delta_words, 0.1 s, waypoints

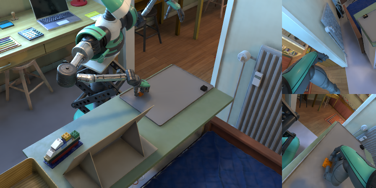R 9 1107 1328, -1 100 0, 65 1 76, 7, tips 18 31 106, 18 62 108, 6 44 66, -9 40 59, -21 40 53. L 245 906 1932, 0 100 0, -92 0 38, 96, tips 15 12 123, 21 -106 124, 4 -106 125, -13 -107 122, -28 -104 102. Base. Camera 1115, 1 64 77, 100 -1 0

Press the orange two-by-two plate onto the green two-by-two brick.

R left 14 up 42 near 17 tipaway 0 close 7t500503498i501495498m500501496r500501498l500501499 L up 1 B500500500
